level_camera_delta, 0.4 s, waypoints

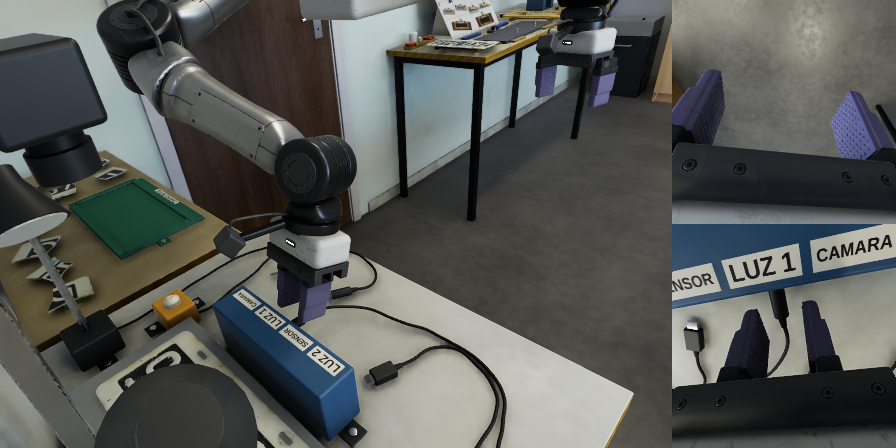R -88 372 417, -24 95 -22, -68 0 73, 32. L 381 262 768, -2 100 -6, -47 5 88, 94. Camera 434, -6 53 85, 99 12 0

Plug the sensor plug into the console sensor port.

R502481573497528506500 L500500500
